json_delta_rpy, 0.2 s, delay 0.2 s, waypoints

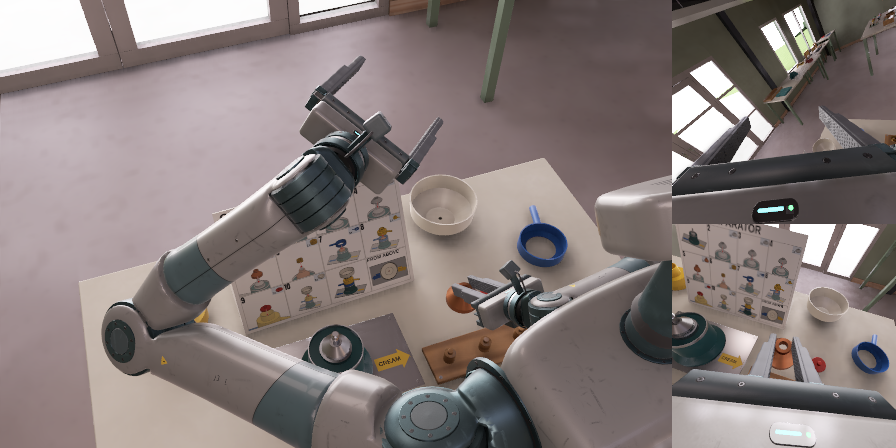R 457 -115 1002, 77 6 -63, 8 -100 0, 29. L 506 53 1521, 61 -77 -21, -76 -49 -41, 128. Camera -117 435 2130, 58 -26 -77, -43 -90 -2

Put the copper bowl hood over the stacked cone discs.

{"right": {"position": {"x": 2.8, "y": 120.8, "z": 30.0}, "rotation": {"roll": 0.3, "pitch": -0.3, "yaw": 16.2}, "grip": 0.15}, "left": {"position": {"x": -0.5, "y": -0.6, "z": 0.0}, "rotation": {"roll": 0.0, "pitch": -0.1, "yaw": 0.0}}}
